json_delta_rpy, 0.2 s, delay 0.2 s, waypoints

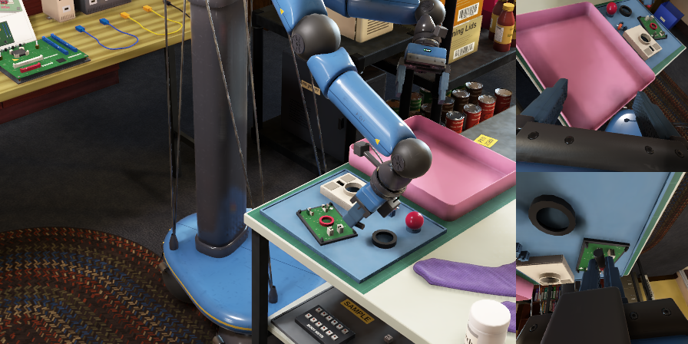R 474 -403 71, -51 9 -85, -18 -98 0, 11. L 431 60 133, 25 -74 -62, -91 -41 13, 94. Base. Camera 1014 -1709 1093, -42 72 -55, 86 51 0

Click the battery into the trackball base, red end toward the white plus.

{"right": {"position": {"x": -15.0, "y": 6.8, "z": 0.3}, "rotation": {"roll": 0.2, "pitch": 0.1, "yaw": -17.0}, "grip": 0.00}, "left": {"position": {"x": 0.3, "y": 0.3, "z": -0.5}, "rotation": {"roll": 0.1, "pitch": 0.0, "yaw": 0.0}}, "base": {"forward": -0.5, "left": 0.0, "turn_left": 0.0}}
